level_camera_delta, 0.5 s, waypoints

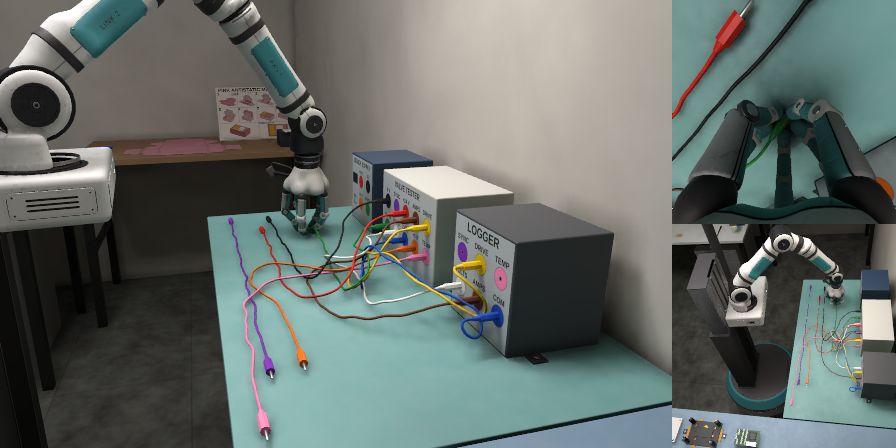R -75 375 1223, -4 99 9, 99 3 15, 19, tips 0 -16 147, 17 -6 146, 10 14 147, -11 16 148, -22 -7 148. Base. Camera 393, 0 29 96, 100 1 0

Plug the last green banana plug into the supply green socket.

R499496501500500500497t500500499i499500499m499499498r502497498l506502498 B500500500
